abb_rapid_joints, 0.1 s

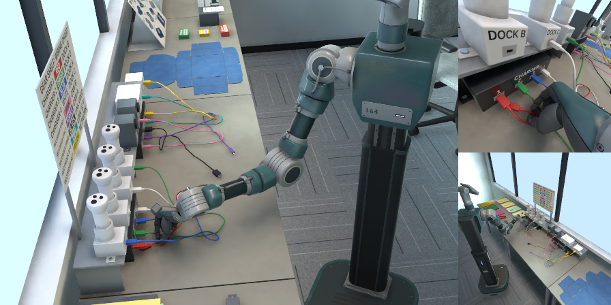R joints 16 14 27 77 -35 -84 103, 449 -550 17, 28 -20 -94, -59 -81 0, 4, tips 15 33 124, 16 60 125, 6 44 74, -10 40 66, -21 39 59. Torso joints 733. Base. Camera 1439 216 1168, -73 -38 -57, -43 90 -5
MoveAbsJ [15.7,14.0,27.4,77.4,-34.7,-84.2,102.8], vmax, fine, tool0;
g_MoveTo 3.9;
Set_thumb [15.2,33.2,123.8];
Set_index [15.6,60.1,125.2];
Set_middle [6.2,43.9,74.4];
Set_ring [-10.0,40.3,66.0];
Set_little [-21.4,39.1,59.4];
Set_torso [733.0];
Set_base [0.0,0.0,0.0];

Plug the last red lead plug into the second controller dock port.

MoveAbsJ [15.7,14.0,27.4,76.9,-34.7,-83.8,103.1], vmax, fine, tool0;
g_MoveTo 4.8;
Set_thumb [15.1,32.6,123.9];
Set_index [15.2,61.7,125.3];
Set_middle [5.6,43.7,74.1];
Set_ring [-10.2,40.2,66.4];
Set_little [-20.7,38.6,59.5];
